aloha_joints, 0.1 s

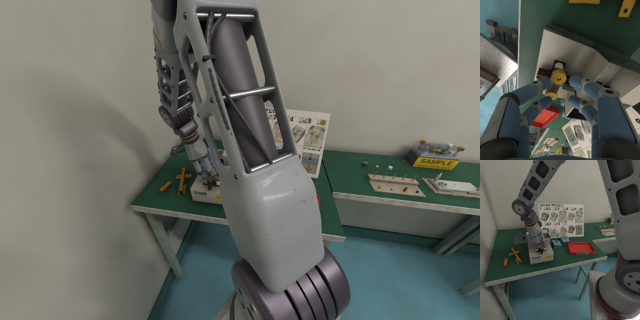R joints 19 27 114 -22 47 36, 706 -217 935, -18 -22 -96, 77 -63 0, 28, tips 18 -21 146, 18 22 147, -18 21 146, -18 -21 147. Torso joints 403. Base. Head -50 37. Camera 270 123 1388, 51 -62 -60, -77 -64 0
[0.333, 0.467, 1.996, -0.380, 0.816, 0.636, 0.22, 0.018, -0.021, 0.146, 0.018, 0.022, 0.147, -0.018, 0.021, 0.146, -0.018, -0.021, 0.147, 0.403, 0.000, 0.000, 0.000, -0.881, 0.642]

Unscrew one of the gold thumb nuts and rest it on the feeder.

[0.367, 0.511, 1.917, -0.235, 0.948, 1.021, 0.22, 0.018, -0.021, 0.147, 0.018, 0.022, 0.147, -0.018, 0.021, 0.147, -0.018, -0.021, 0.146, 0.403, 0.000, 0.000, 0.000, -0.880, 0.642]
